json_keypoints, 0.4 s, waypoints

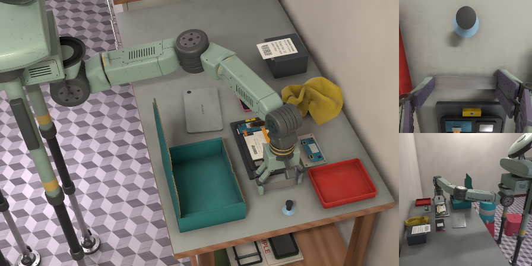R 724 -382 11, 0 0 -100, -100 3 0, 96. Base. Camera 328 -1313 1303, 13 67 -73, 97 -24 -5
{"arm": {"points": [723.0, -381.6, 131.2, 781.7, -383.4, 11.4, 665.4, -380.3, 10.9]}, "base": [0.0, 0.0, 0.000]}

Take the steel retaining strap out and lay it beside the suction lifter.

{"arm": {"points": [723.5, -381.3, 131.2, 786.7, -383.9, 11.2, 660.4, -379.9, 11.1]}, "base": [-0.7, -0.2, 0.000]}
